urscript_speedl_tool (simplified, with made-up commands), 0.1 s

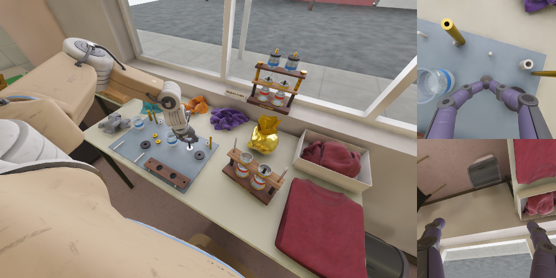R 603 255 20, 32 91 26, -63 0 77, 126, tips 0 -74 146, 0 74 147. L -94 561 489, 7 94 34, 98 0 -21, 5, tips 0 11 145, 0 -11 146. Base. Head 36 48. Camera 626, 0 74 67, 100 0 0

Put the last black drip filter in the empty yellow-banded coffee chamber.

right: speedl(in_tool([0.000, 0.000, 0.000, 0.00, 0.00, 0.00]), a=5)
right: rq_move(0)
right: set_thumb([0.000, 0.000, 0.000])
right: set_index([0.000, 0.000, 0.000])
left: speedl(in_tool([0.008, 0.005, -0.023, 0.00, 0.00, 0.00]), a=5)
left: rq_move(255)
left: set_thumb([0.000, 0.000, 0.000])
left: set_index([0.000, 0.000, 0.000])
set_base([0.000, 0.000, 0.00])
set_head([0.00, 0.00])
